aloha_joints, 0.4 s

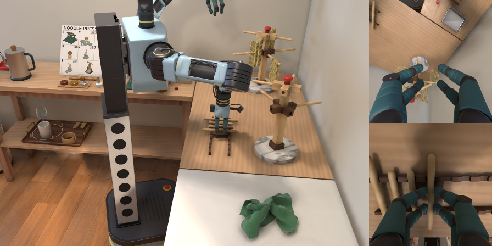R joints 95 42 -127 123 -107 60 15, 344 -146 28, 0 0 -100, -35 -94 0, 8, tips 19 -11 131, 19 13 131, -19 12 131, -19 -12 131. L joints 121 62 -84 97 -80 113 134, 457 328 431, 20 5 -98, -13 99 2, 26, tips 18 21 131, 19 -21 131, -19 -21 131, -19 21 131. Torso joints 676. Base. Camera -140 -1406 897, 21 82 -53, 97 -24 0
[2.114, 1.090, -1.471, 1.694, -1.394, 1.972, 2.333, 0.23, 0.018, 0.021, 0.131, 0.019, -0.021, 0.131, -0.019, -0.021, 0.131, -0.019, 0.021, 0.131, 1.656, 0.736, -2.208, 2.153, -1.862, 1.056, 0.262, 0.07, 0.019, -0.011, 0.131, 0.019, 0.013, 0.131, -0.019, 0.012, 0.131, -0.019, -0.012, 0.131, 0.676, 0.000, 0.000, 0.000]

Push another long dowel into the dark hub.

[2.114, 1.090, -1.471, 1.695, -1.393, 1.972, 2.334, 0.24, 0.018, 0.022, 0.131, 0.019, -0.022, 0.131, -0.019, -0.021, 0.131, -0.019, 0.021, 0.131, 1.735, 0.849, -2.144, 2.230, -1.772, 1.150, 0.528, 0.00, 0.019, -0.005, 0.129, 0.019, 0.003, 0.128, -0.019, 0.003, 0.128, -0.019, -0.005, 0.128, 0.676, 0.000, 0.000, 0.000]
